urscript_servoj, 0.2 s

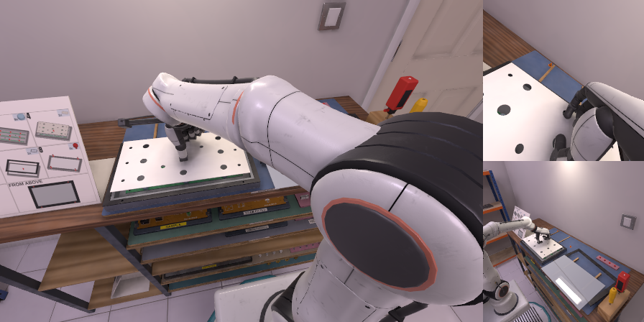R joints -29 -3 112 -40 48 33, 565 222 56, 0 0 -100, 100 -2 0, 22, tips 24 36 155, 24 97 156, 9 62 99, -14 58 88, -30 57 80. Torso joints 320. Base. Head -11 46. Camera 20 141 538, 68 -14 -72, -20 -98 0
servoj([-0.5006, -0.0455, 1.9511, -0.6921, 0.8334, 0.5801])
rq_move(214)
set_thumb([0.024, 0.036, 0.155])
set_index([0.024, 0.097, 0.156])
set_middle([0.009, 0.062, 0.099])
set_ring([-0.014, 0.058, 0.088])
set_little([-0.030, 0.057, 0.080])
set_torso([0.320])
set_base([0.000, 0.000, 0.0000])
set_head([-0.2000, 0.8007])

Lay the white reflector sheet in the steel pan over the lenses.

servoj([-0.5050, -0.0327, 1.9597, -0.7103, 0.8248, 0.5971])
rq_move(242)
set_thumb([0.024, 0.040, 0.153])
set_index([0.024, 0.095, 0.155])
set_middle([0.009, 0.062, 0.100])
set_little([-0.030, 0.057, 0.079])
